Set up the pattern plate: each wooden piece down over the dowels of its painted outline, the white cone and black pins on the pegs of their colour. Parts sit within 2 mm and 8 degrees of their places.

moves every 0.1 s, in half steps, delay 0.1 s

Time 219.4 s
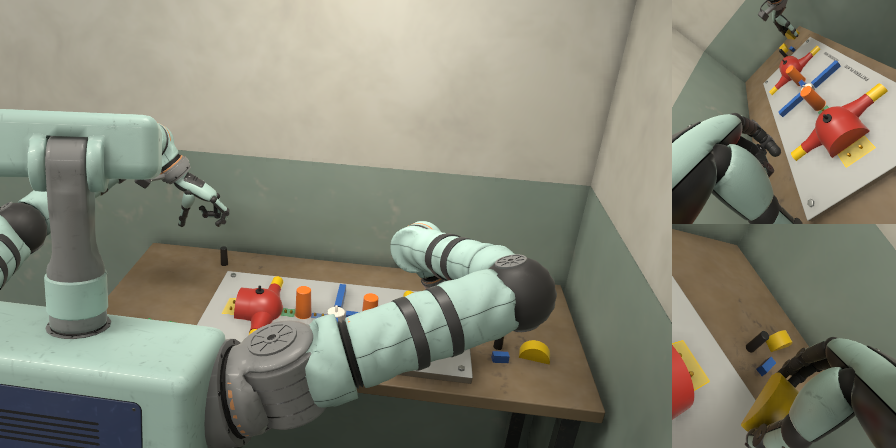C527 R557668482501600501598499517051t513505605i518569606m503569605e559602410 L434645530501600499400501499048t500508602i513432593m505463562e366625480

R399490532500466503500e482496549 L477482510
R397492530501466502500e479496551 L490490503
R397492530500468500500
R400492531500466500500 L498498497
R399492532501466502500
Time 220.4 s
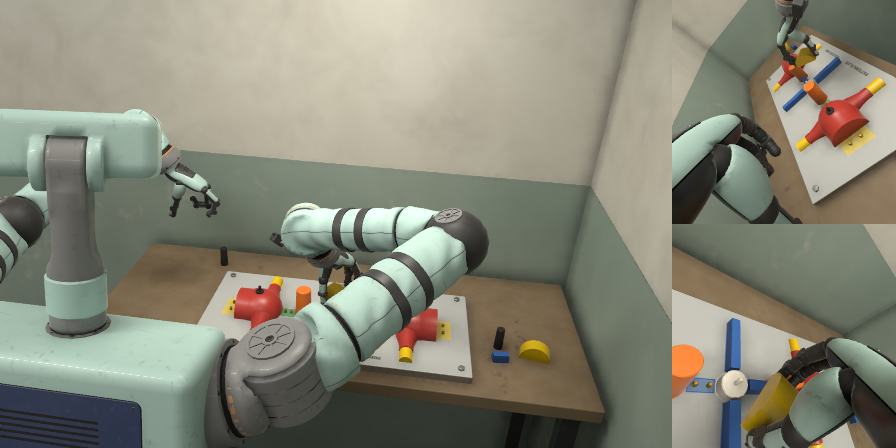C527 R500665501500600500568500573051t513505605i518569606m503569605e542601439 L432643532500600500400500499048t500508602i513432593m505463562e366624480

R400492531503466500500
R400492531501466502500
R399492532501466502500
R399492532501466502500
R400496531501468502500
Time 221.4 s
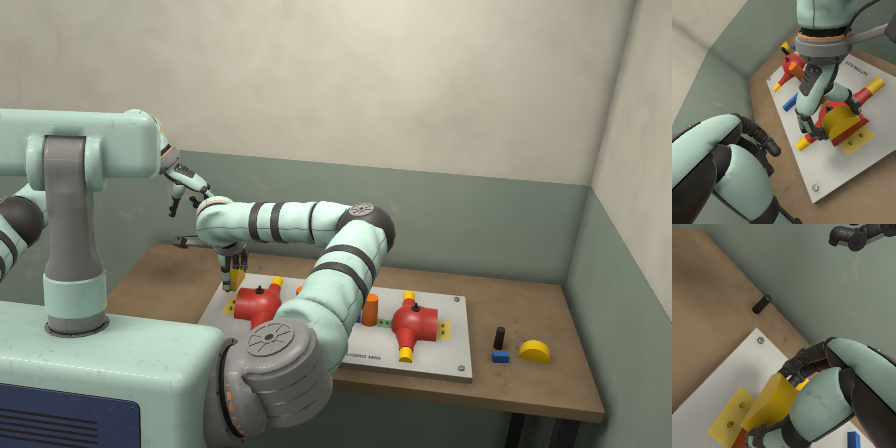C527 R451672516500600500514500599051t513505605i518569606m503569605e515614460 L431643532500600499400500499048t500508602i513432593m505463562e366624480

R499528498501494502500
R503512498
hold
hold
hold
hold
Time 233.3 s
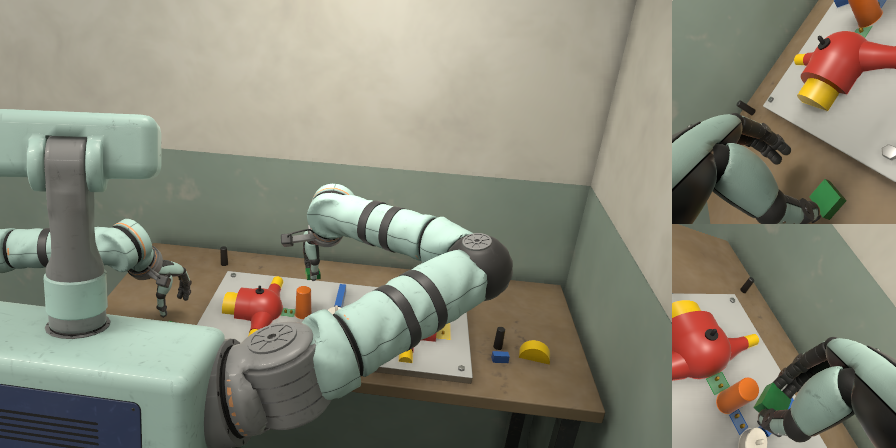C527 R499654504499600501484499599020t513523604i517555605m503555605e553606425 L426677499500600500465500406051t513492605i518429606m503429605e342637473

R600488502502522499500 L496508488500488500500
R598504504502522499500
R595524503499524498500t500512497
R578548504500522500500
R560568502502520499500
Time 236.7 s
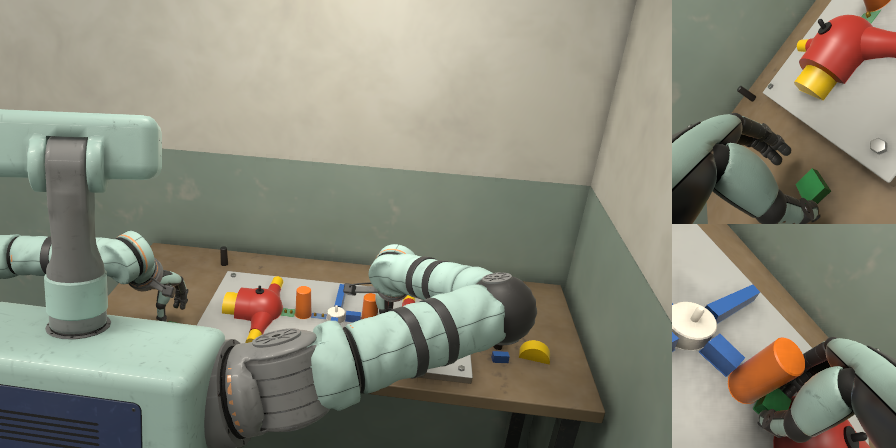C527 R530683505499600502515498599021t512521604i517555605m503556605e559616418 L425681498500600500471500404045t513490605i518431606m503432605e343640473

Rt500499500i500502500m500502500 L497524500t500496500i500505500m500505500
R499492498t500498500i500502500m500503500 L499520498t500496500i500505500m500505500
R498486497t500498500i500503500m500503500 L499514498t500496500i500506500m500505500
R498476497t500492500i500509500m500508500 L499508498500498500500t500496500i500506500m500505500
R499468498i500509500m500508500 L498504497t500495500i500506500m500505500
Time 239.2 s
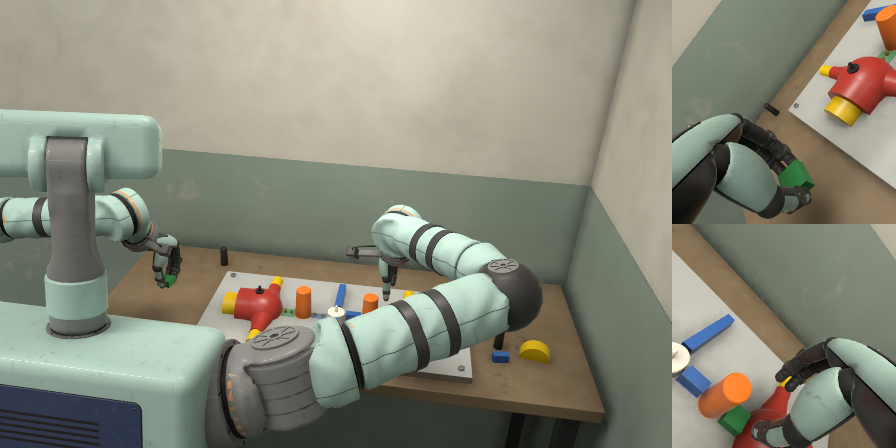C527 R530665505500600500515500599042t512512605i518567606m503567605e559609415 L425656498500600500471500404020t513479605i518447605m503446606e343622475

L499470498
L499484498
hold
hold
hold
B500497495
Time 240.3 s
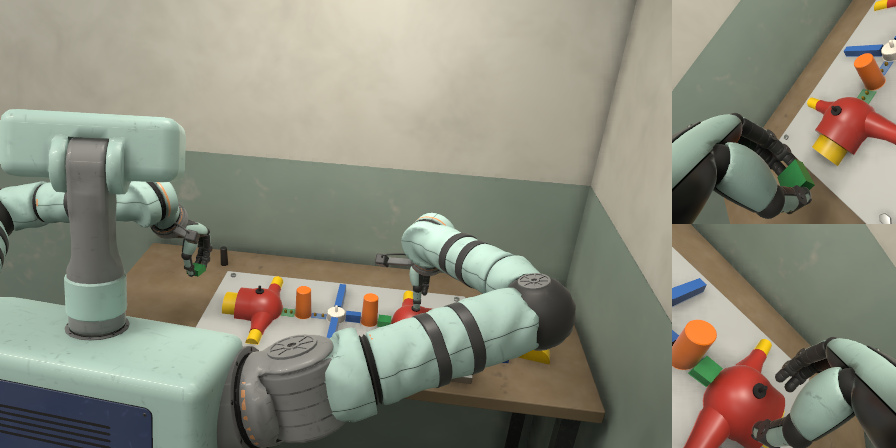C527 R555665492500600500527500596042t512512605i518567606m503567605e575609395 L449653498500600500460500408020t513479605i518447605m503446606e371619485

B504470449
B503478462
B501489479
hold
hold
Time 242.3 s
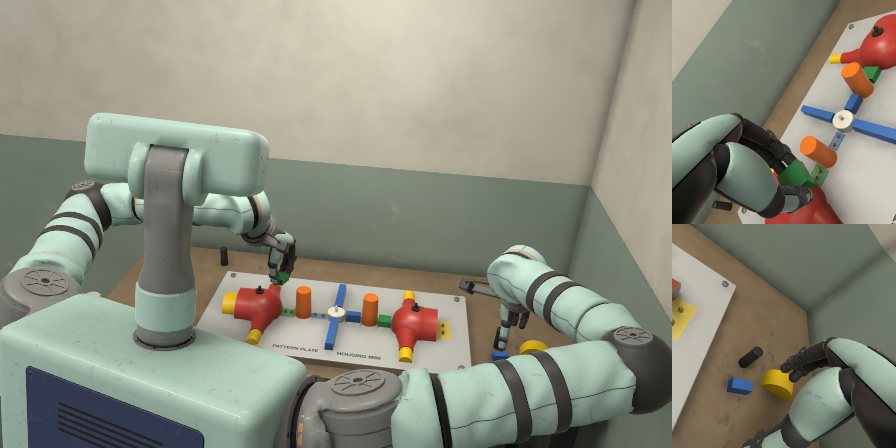C527 R585667474500600500559500581072t513496605i518582606m503581605e585610383 L479656499499600499459499409020t514479605i518447605m504446605e397621491

R517506512500536500500 L508532547502472499500
R514508512500536500500 L506544541500470500500
R516508511502534499500 L505554534500472500500
R516506511500534497500 L503556523502478499500
R516506511499534498500 L500550510502484499500
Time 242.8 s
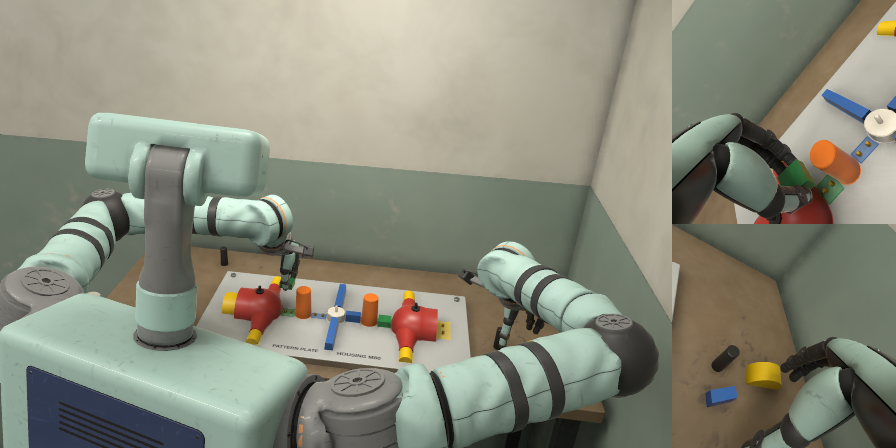C527 R590670478500600500583500556073t513496605i518582606m503582605e584612392 L482669511499600499484498401020t514479605i518447605m504446605e403627492

R514506512500534500500 L497536502502490499500
R514506512500534500500 L497522500
R514506512500534497500 L499510498
R514508512500534497500
R516508511500534500500
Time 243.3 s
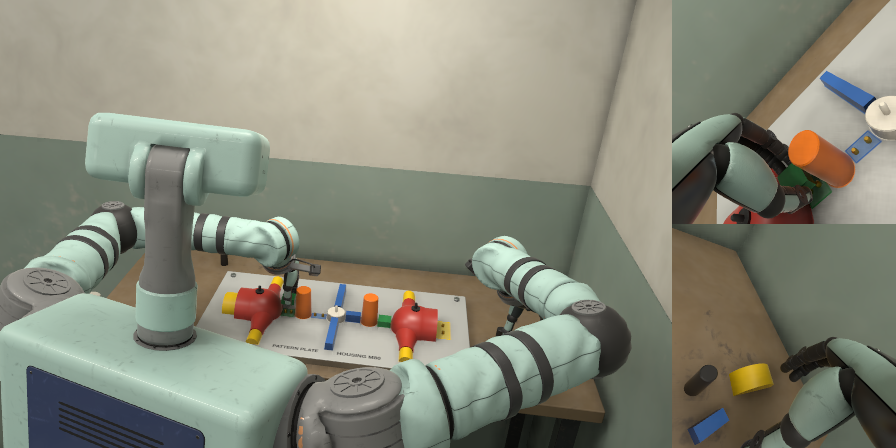C527 R595673482500600500597500526073t513496605i518582606m503582605e580614403 L482676512500600499490499400020t514479605i518447605m504446605e404630492

R516506511500534500500
R516506511500534497500
R516508511500534497500
R514508512500534500500 L498496497499498498500
R514506512500532500500
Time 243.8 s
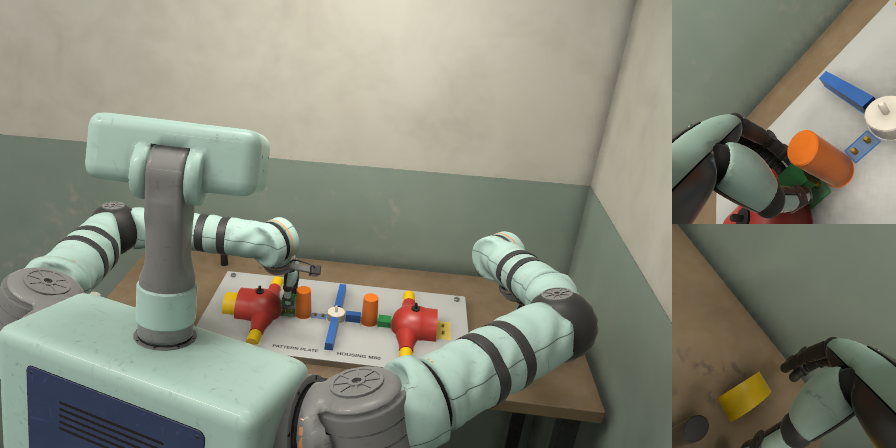C527 R600676486500600500600500492073t513496605i518582606m503582605e574617414 L482676512500600499490499400020t514479605i518447605m504446605e404630492

R512504509502528499500 L497496500500500500500
R509502506500522497500
R507500502499516498500
R503500500500510500500
R499498498502504499500 Lt500485496m500505498
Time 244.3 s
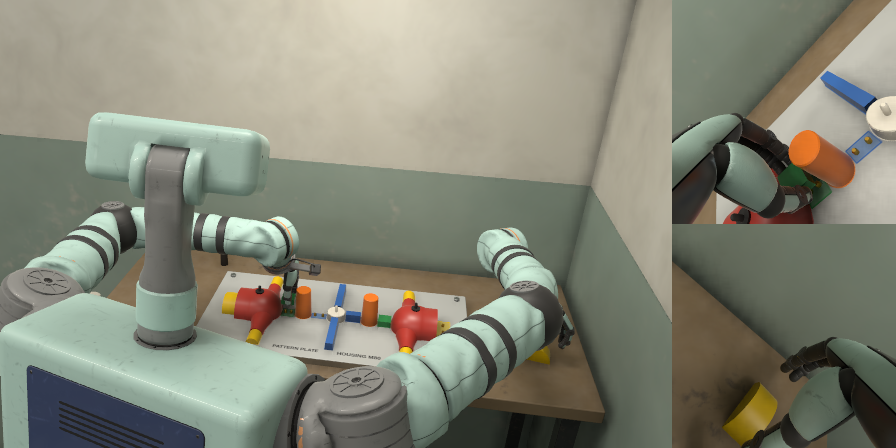C527 R604678488500600500595500470073t513496605i518582606m503582605e568621422 L482676512500600499491499400020t514479605i518447605m504446605e404630492

hold
hold
hold
hold
hold
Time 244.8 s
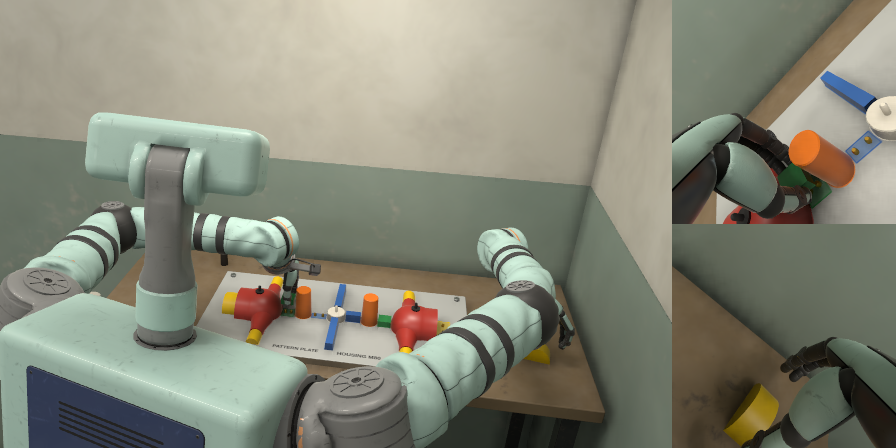C527 R604678488500600500595500470073t513496605i518582606m503582605e568621422 L482676512500600499491499400020t513479605i518447605m504446605e404630492

R499496496
hold
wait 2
L498508497502502499500
L498520497
L498520497503500500500
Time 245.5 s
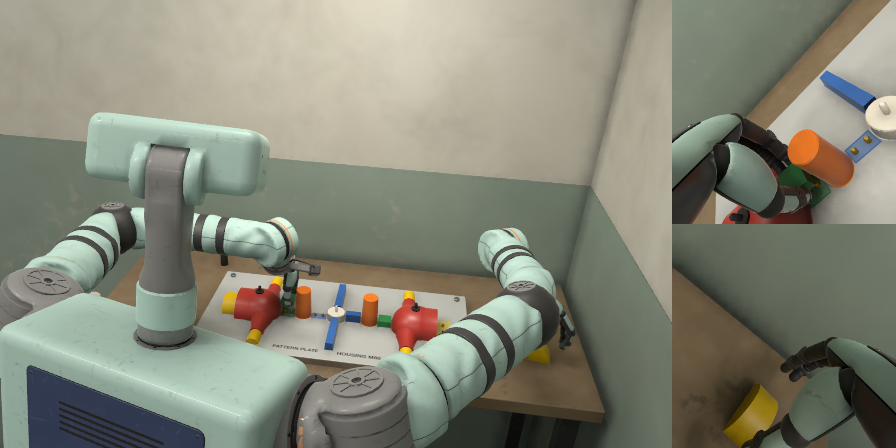C527 R604678488500600500595500470073t513496605i518582606m503582605e568621421 L482678512501600500490500401020t513479605i518447605m504446605e403632491

L499516498
L499512498
L499510498
L499506498
L498504497
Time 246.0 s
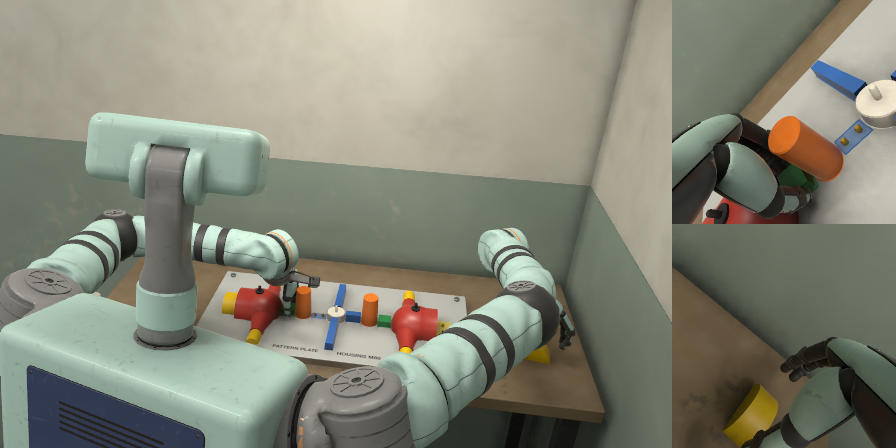C527 R604678488500600500595500470073t513496605i518582606m503582605e568620421 L482683512500600501490501400020t513479605i518447605m504446605e404634491

L498502497
hold
hold
R496512498 Lt501493498i499505498m500503499
R496524498500502500500 Lt500501500i500501500m500501500
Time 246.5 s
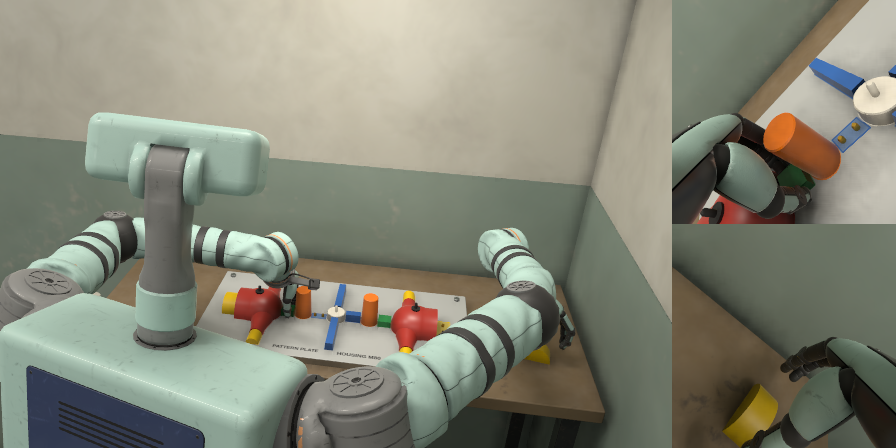C527 R604680488500600500595500470073t513496605i518582606m503582605e568621422 L482683512500600501490501400020t513479605i518447605m504446605e404635491

R498526497 Li500499500m500499500
R498524497 L499496498t500502500i500498500m500498500
R498520497e490512510 L499494498t500502500i500498500m500498500
R498516497 L499488498t500503500i500497500m500497500
R498508497 L496476498t500507500i500490500m500492500
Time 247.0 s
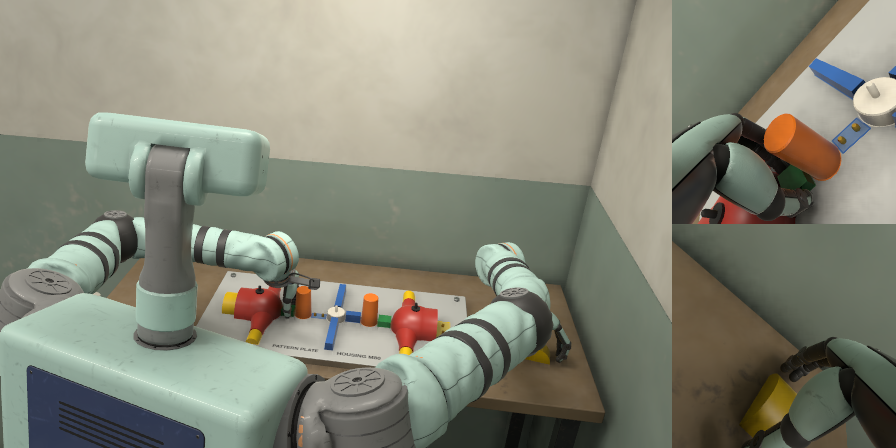C527 R604687488500600500595500469073t513496605i518582606m503582605e567625423 L482682512500600501490501400026t513482605i518444606m504443605e404634491

R498502497 L496468498i500490500m500491500
L499470498t500504500
R498498497m500501500 L500476497
hold
R498498497 L499494498
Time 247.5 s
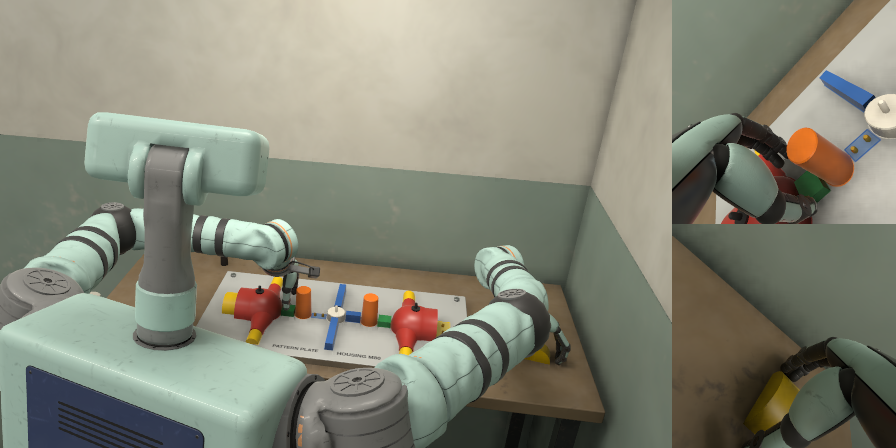C527 R604688488500600500595500469073t513496605i518582606m503582605e567625423 L482677512500600501490501400041t513488605i518434606m504434605e404630491

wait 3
Rm501500500
L500496497
hold
hold
Rm500501500
hold
hold
Rt500504500i500496500m500495500
hold
Rt500504500
Rt500504500i500497500m500495501
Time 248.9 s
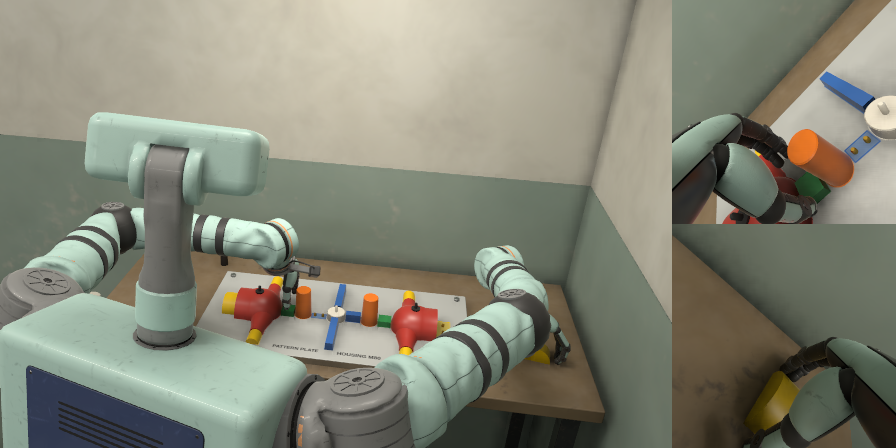C527 R604688488500600500595500469065t513501605i518578606m504579605e567625423 L482676512500600501490501400041t513488605i518434606m504434605e404630492

Rt500504500i500497500m500495501
Rt500504500i500497500m500495501
Rt500504500i500497500m500495500
Rt500504500i500497500m500495500
Rt500504500i500497500m500495500
Ri500496500m500495500
Rt500498500i500501500m500495500
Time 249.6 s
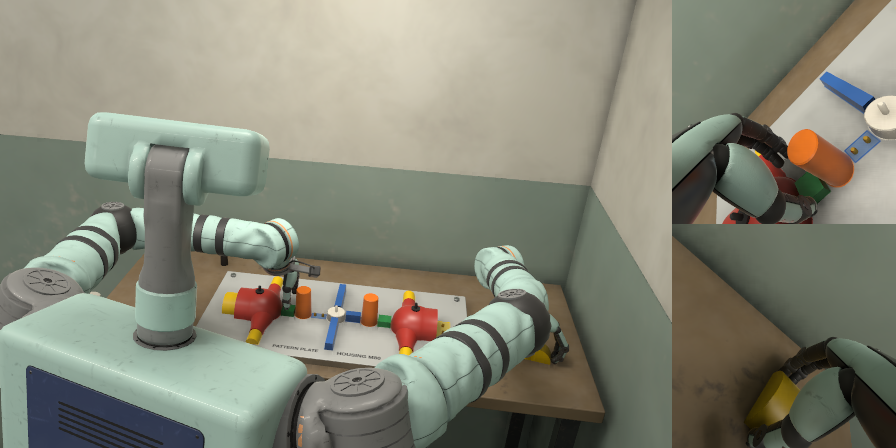C527 R604687488500600500595500469054t513506605i518573606m504573605e567625423 L482676512500600501490501400041t513488605i518434606m504434605e404630492

Rt500498500m500495500
Rt500504500i500499500m500499500
Rt500511500i500494500m500497500
Rt501517498i499490499m500495499
Rt501517498i499490499m500494499
Ri500489499m500492499
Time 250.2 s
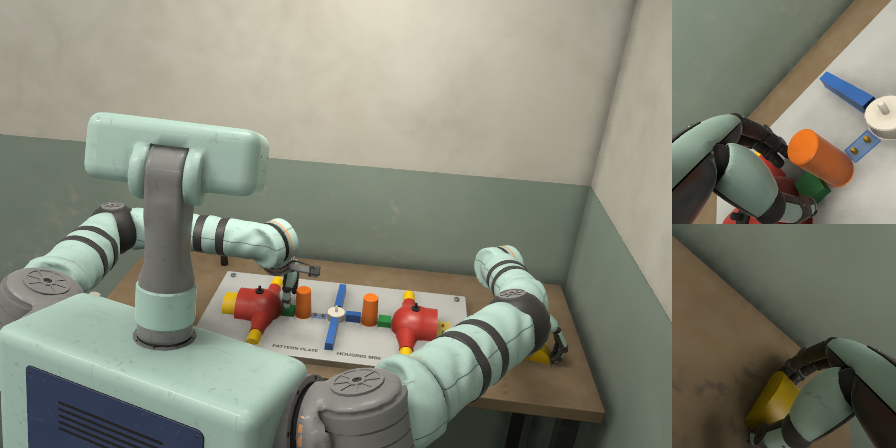C527 R604688488500600500595500469051t513508605i517572605m504572605e567625423 L482676512500600501490501400041t513488605i518434606m504434605e404630492

Rt501516498
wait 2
R498492497 L498482501i499499500m500499500
R498482497500498500500 L495466504500498500500
R498472497500494500500 L484456515500496500500i500499500
R495466496500488500500 L472454529500492500500
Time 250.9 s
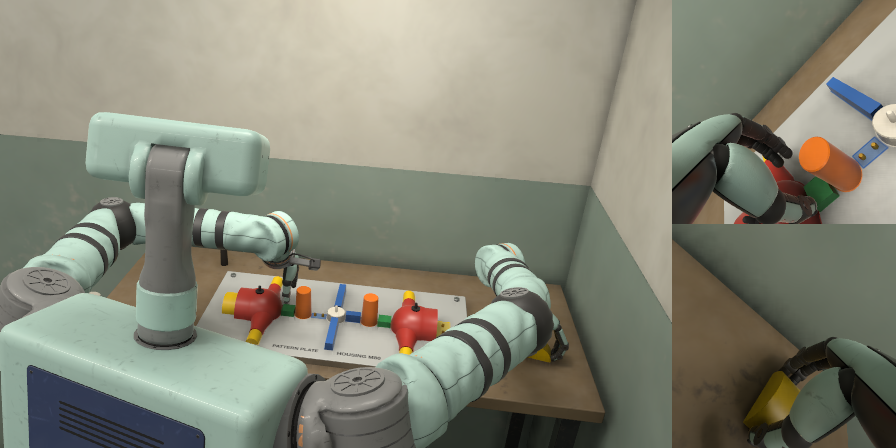C527 R604685488500600500596500471051t513508604i518571605m504571605e568623422 L480671514500600501492501400042t513488605i517433606m504433605e403627492

R492460499500482500500 L458464547500490500500
R487458502500476500500 L446480564500488500500
R482462503500470500500 L439494572500488500500
R478466504500466500500 L437506573500488500500
R474472505500464500500 L437510573502488499500
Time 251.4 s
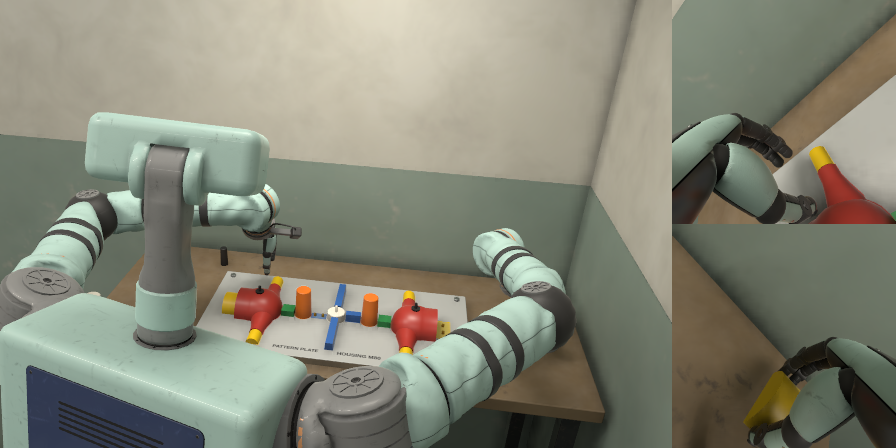C527 R600675489501600500600499496051t513508604i518571605m504571605e573617415 L466667531500600500503500400042t513488605i518433606m504433605e393625491

R472478506501464502500 L439512572502488499500
R469484506501466502500 L439514572501488502500
R468488507500466500500 L440514570501488502500
R468490507500466500500 L440514570502488499500
R466492508498466501500 L440512570502488499500
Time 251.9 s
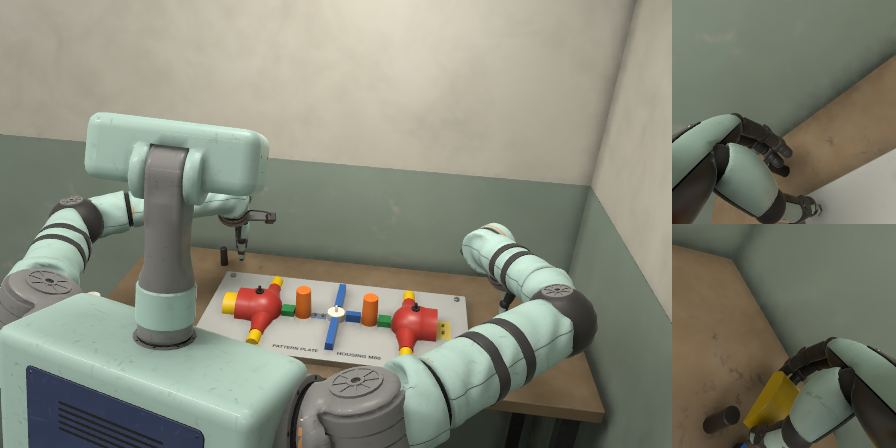C527 R592672492501600500595499530051t513508604i518571605m504571605e576615410 L449671552500600499514499401042t513488605i518433606m504433605e387628490

R466496508498464501500e502496496 L449510559501488502500
R464498509501464502500 L462508546501492502500
R465498507501466502500t500517498 L473504531503494500500
R466500505501466502500 L482502519
R466500508501466502500
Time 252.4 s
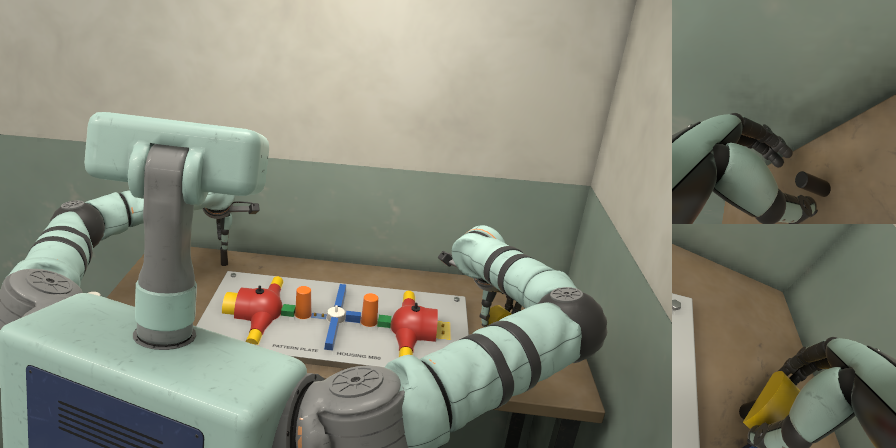C527 R582672495500600500580500560051t513508604i518571605m504571605e578614407 L439674564500600500521500402042t513488605i518433606m504433605e388630490

R466502508500464500500 L499496498
R466502508500464500500 L499496498
R466500508501466502500
R466502508501466502500
R466502508500464500500
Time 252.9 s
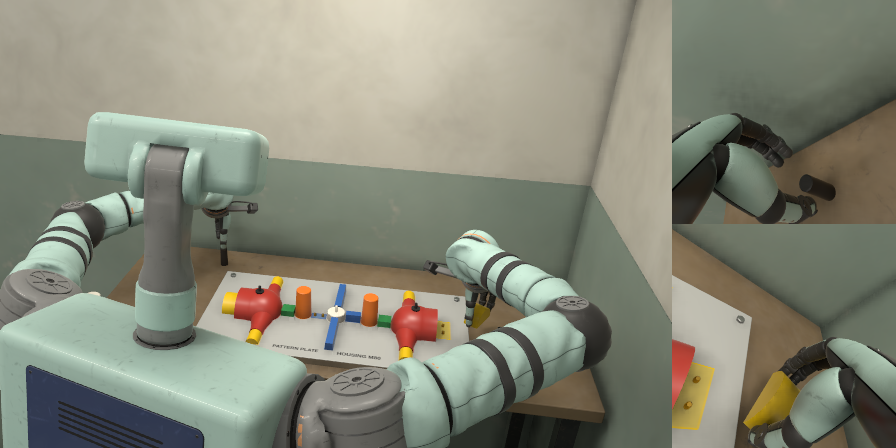C527 R573673498500600500555500583051t513508604i518571605m504571605e579617406 L439674565500600500521500402042t513488605i518433606m504433605e388630490

R468502507500464500500
R468502507501466502500
R466502508501466502500
R466502508500466500500
R472500506500472500500
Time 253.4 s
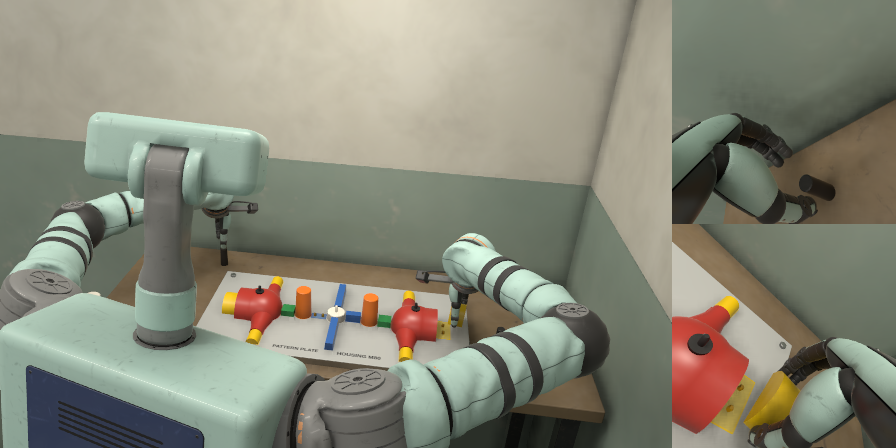C527 R563675500500600500524500597051t513508604i518571605m504571605e579619406 L439674565500600500521500402042t513488605i518433606m504433605e388630490

R478500504501478502500
R486504501501484502500
R493508498500492500500
R497504500
hold
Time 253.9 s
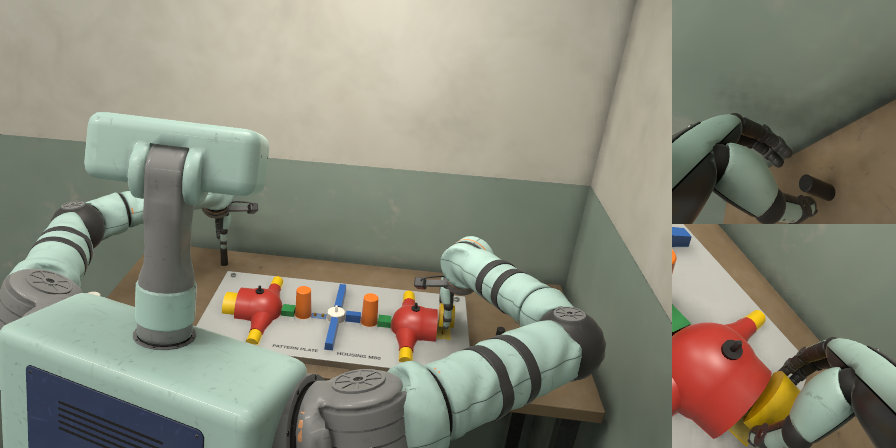C527 R560677501500600500511500599051t513508604i518571605m504571605e578621407 L439674565500600500521500402042t513488605i518433606m504433605e388630490

hold
hold
R499508496
R499518496499502498500
R498518497
R496516498
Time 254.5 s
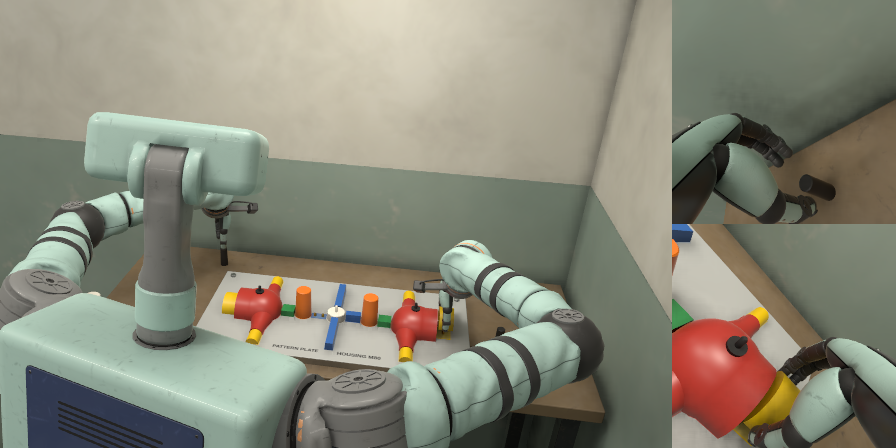C527 R560680501500600499512501599051t513508604i518571605m504571605e578623408 L439674565500600500521500402042t513488605i518433606m504433605e388630490

R498512497
R499508496
R498506497
R499506498
hold
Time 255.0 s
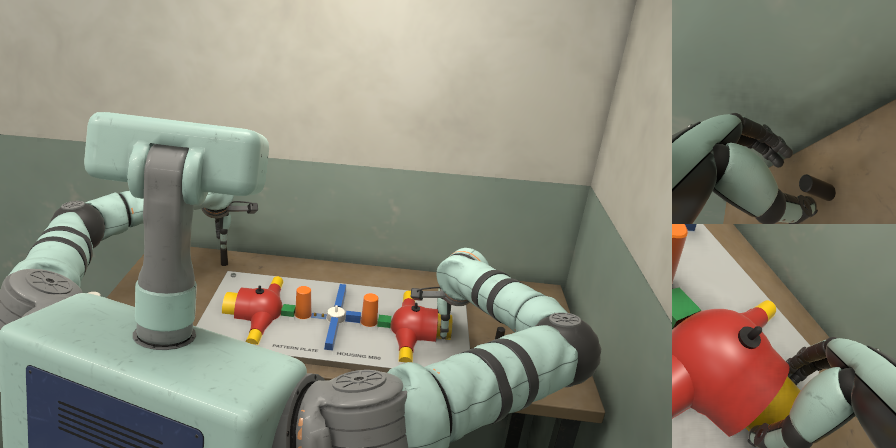C527 R560683501501600499512501599051t513508604i518571605m504571605e578625408 L439674565500600500521500402042t513488605i518433606m504433605e388630490

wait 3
R500498497
hold
hold
Rt500508500i499495500m500496500 L499510496500498500500t500495500i500505500m500505500
Rt500499500i499500500m500499500 L501524494
Ri500501500m500501500 L502528496t500495500i500506500m500505500
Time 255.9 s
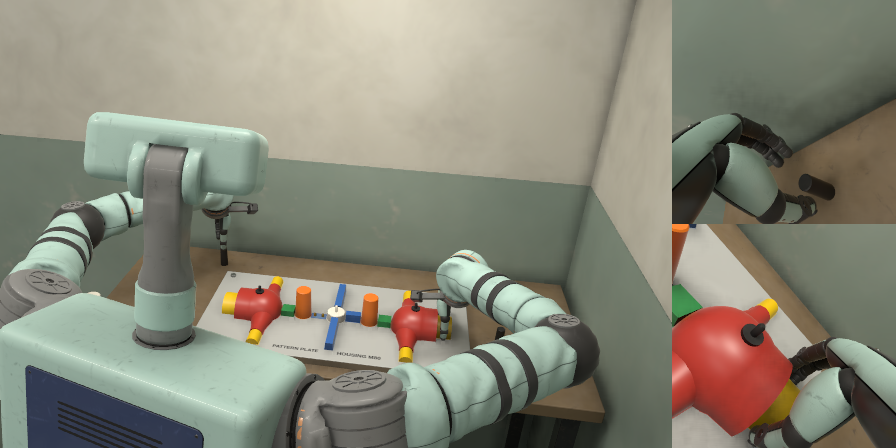C527 R560684501501600499512500599052t513507604i518571605m504571605e578625408 L439676564500600500522500402038t513486605i518435606m504436605e388631490

R500496497t500499500i500502500m500502500 L499526496t500495500i500506500m500505500
R500492497t500499500i501502500m500503500 L498520497t500496500i500506500m500505500
R500488497t500498500i500503500m500503500 L500514497t500496500i500506500m500505500
R499478498t500492500i500508500m500508500e498486504 L500508497t500495500i500507500m500505500
R499468498t500491500i500508500m500508500 L498504497t500495500i500507500m500505500
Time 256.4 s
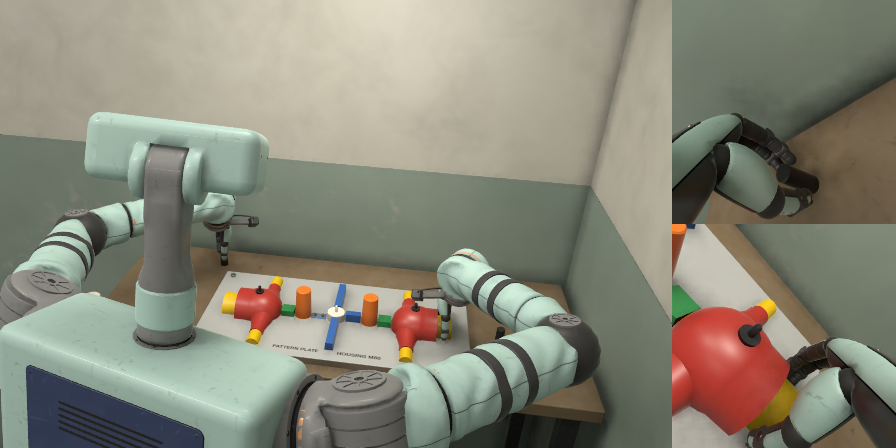C527 R560682501501600499512501599058t513504604i518575605m504575605e578623408 L439683564500600500522500402023t513480605i518444606m504443605e389634490

R499458498 L498500497t500495500i500507500m500505500
R498456497 Lt500495500i500507500m500505500
R498466497 Lt500499500i500503500m500505500
R499476498 Li500501499m500505500
R500486497 Lm500505500
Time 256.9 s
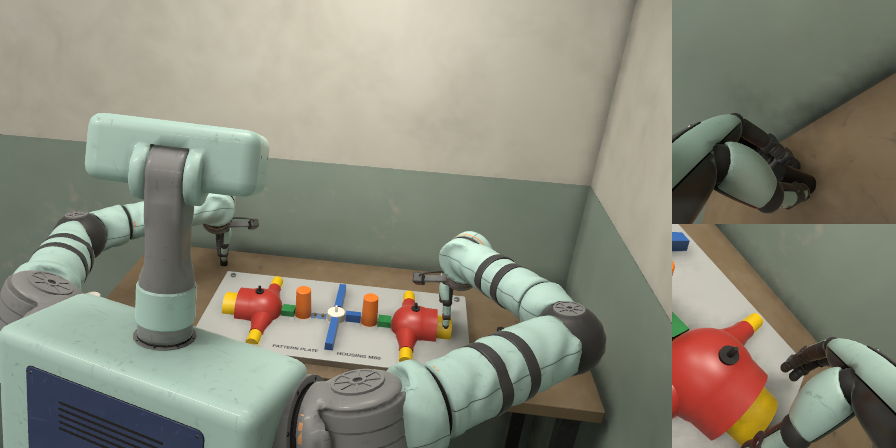C527 R560673501501600499512500599073t513496604i518582605m504582605e578618407 L439683564500600500522500402013t513476605i518451607m504451606e389635490

Lt500499499m500506499
Lt500493499i499506499m500501499
Lt500492498
R500496497500498500500t500503500i499497500m500497500
R511498494500494500500t500509500i499492500m500492500 L500490497
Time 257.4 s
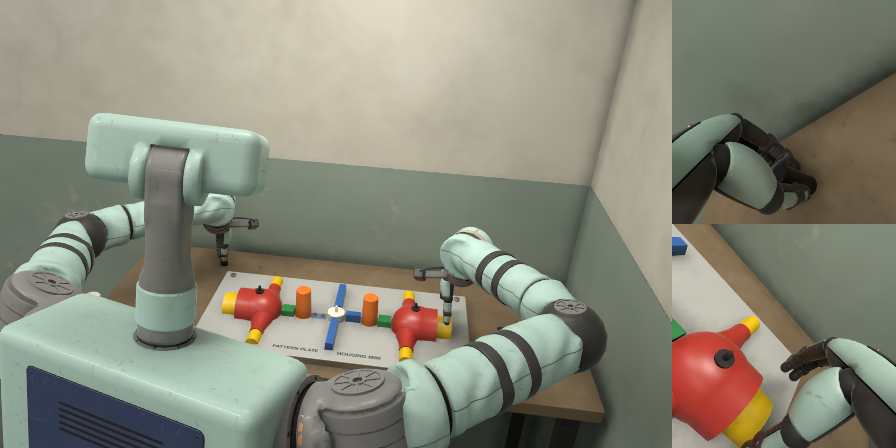C527 R560672501501600499512501599073t513496604i518582605m504582605e578618407 L439683564500600500522500402011t512476605i518452606m504452606e389635490

R524500492500490500500t500512500i500488500m500488500 L500482497
R540500487500486500500t500512500i500489500m500488500 L502470493
R554500485502480499500t500503500i500498500m500499500 L505460486
R567500479503476500500t500504500i500498500m500499500 L515456466499500498500
R574502479501472502500i500498500m500497500 L526458448
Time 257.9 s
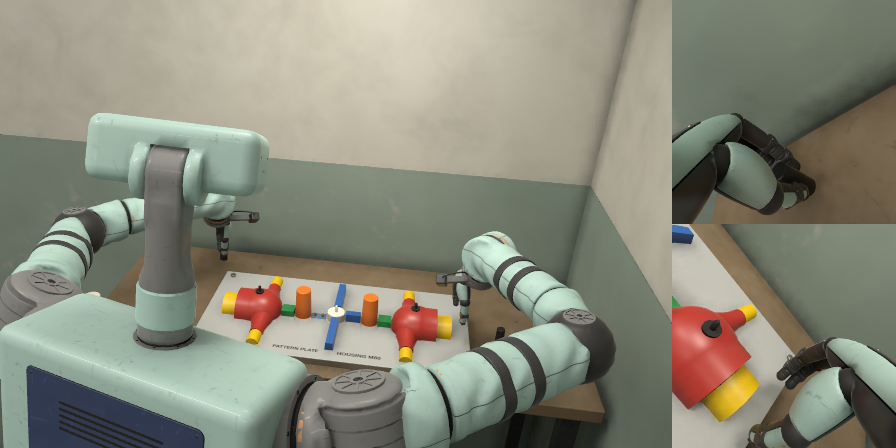C527 R571673499501600500498500600049t513508605i518570605m504571605e581621401 L440677562500600500522500402011t512475605i518451606m504452606e387631490

R568502481500474500500m500497500 L534462432
R554500485500480500500 L541468421
R536498488502486499500t500502500i500498500m500499500 L543472417499498498500
R521498491502492499500t500504500i500497500m500498500 L543472417e512478503
R511498494500496500500t500501500i500499500m500499500 L543472417497500500500e518474504
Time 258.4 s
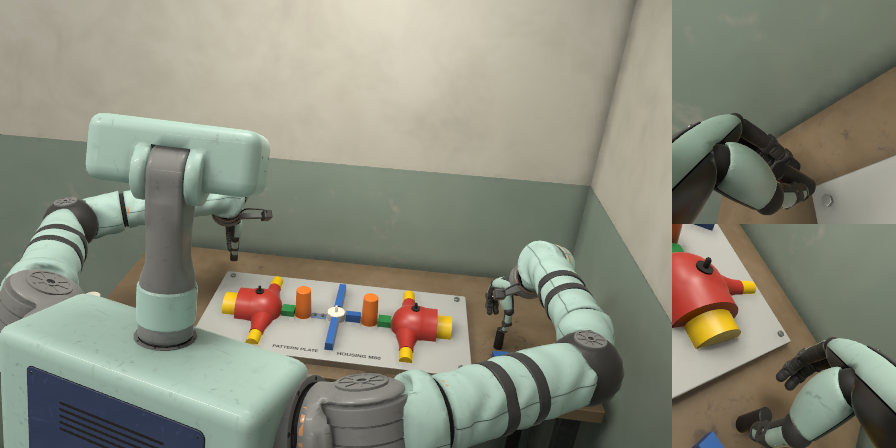C527 R586674495500600500479500598043t513512605i518567605m504568605e582625400 L451668542501600501523500403011t512475605i518451606m504452606e386626490

Rt500499500i500501500 L543472417
L543472417496500498500
Ri500501500 L541474419
L535478431t502495499i500506498
L528482444
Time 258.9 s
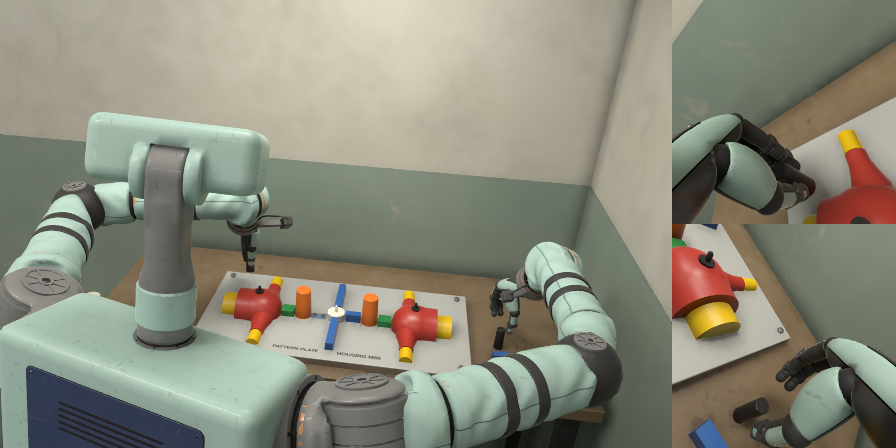C527 R587674494500600500478500597043t513512605i518567605m504567605e582625400 L463661521503600500523499403011t512475605i518451606m504452606e392618491

L518492464
L510500480
L501502492
hold
hold
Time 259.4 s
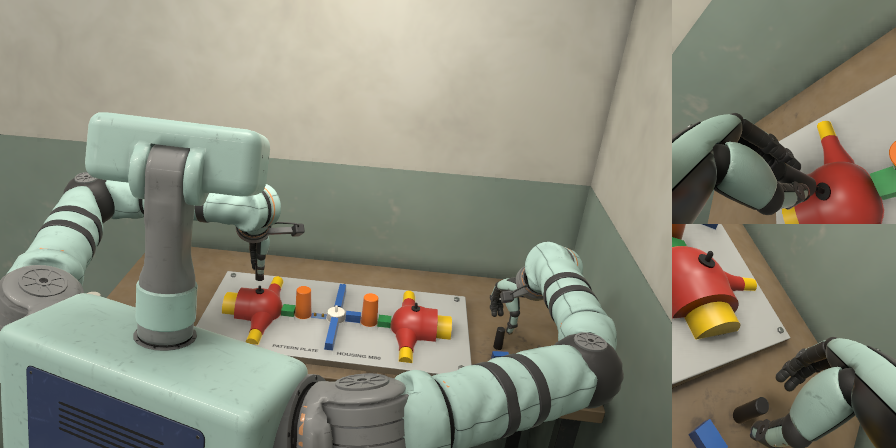C527 R587674494500600500478500598043t513512605i518567605m504567605e582625400 L467661514502600499523498403011t513476605i518452606m504452605e395616491

hold
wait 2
L498506497508500497500
L499514496514500495500
L499514496510500497500
L498512497
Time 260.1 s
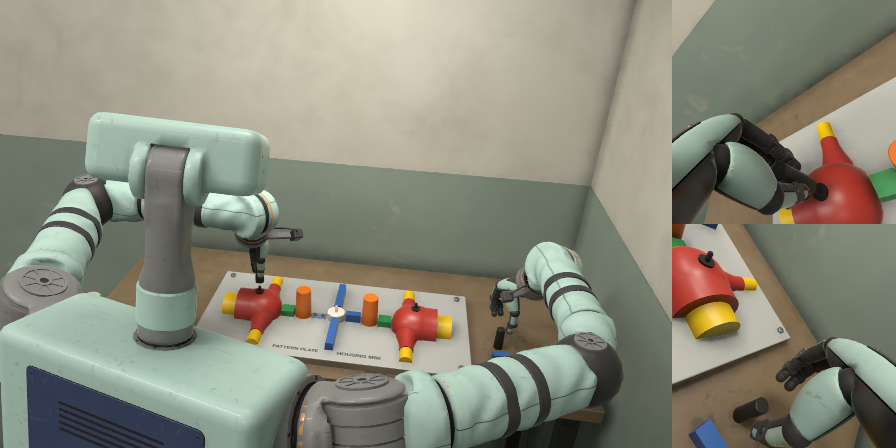C527 R587674494500600500478500598043t513512605i518567605m504567605e582625400 L467663514504600505523504403011t513476605i518452606m504452605e395618491

L498512497502500499500
L498514497
L499514498
L499512498
hold
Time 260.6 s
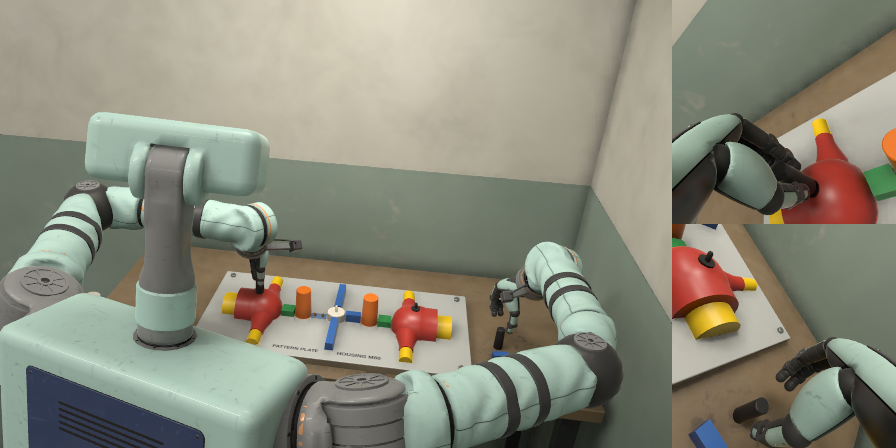C527 R587674494500600500478500598043t513512605i518567605m504567605e582625400 L467668514505600506523505403011t513476605i518452606m504452605e395621491

hold
hold
R498510497t500505500i500495500m500495500 Lt500497500i500502499
R499524496 Lt500501500i500501500m500501500
R499526496499500498500t500505500i500495500m500495500 Li500499500m500499500
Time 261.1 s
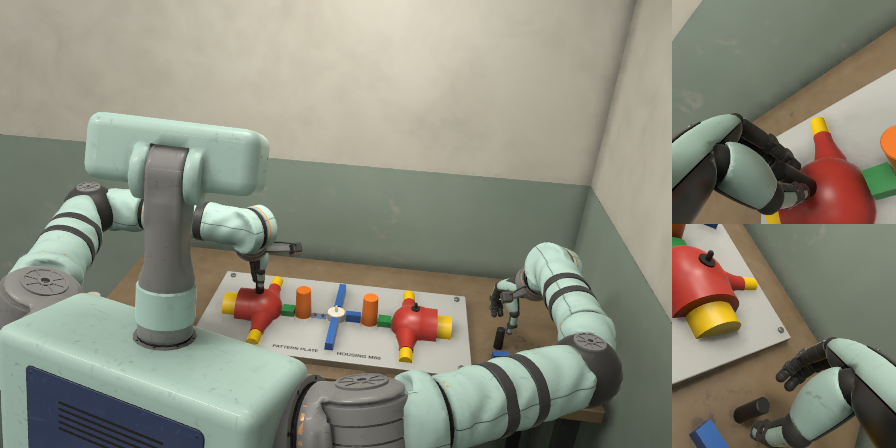C527 R587676494500600500478500598039t513514605i518565606m504565605e582627400 L467668514505600506523505403012t513476605i518452606m504452605e395621491

R498526497t500504500i500494500m500495500 L499496498t500502500i500498500m500498500
R498520497t500504500i500494500m500495500 L499492498t500502500i500498500m500497500
R499514498t500504500i500494500m500495500 L499488498t500503500i500497500m500497500
R499508498t500505500i500494500m500494500 L496478498t500507500i500489500m500490500
R498504497t500505500i500494500m500494500 L496468498t500508500i499488499m500488500
